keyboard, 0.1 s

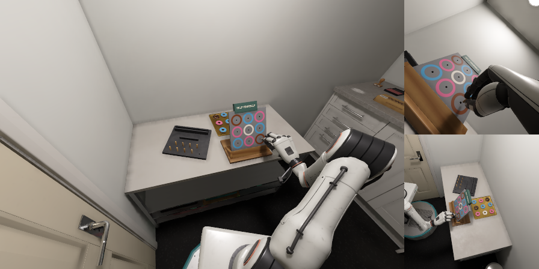R 399 673 626, -20 49 85, -36 -84 40, 0, tips 21 56 176, 34 75 178, 9 76 178, -14 58 86, -31 57 77. Base. Head 8 45. Camera 799, 0 70 71, 100 0 0

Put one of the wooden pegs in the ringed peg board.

> a2 f2 s2
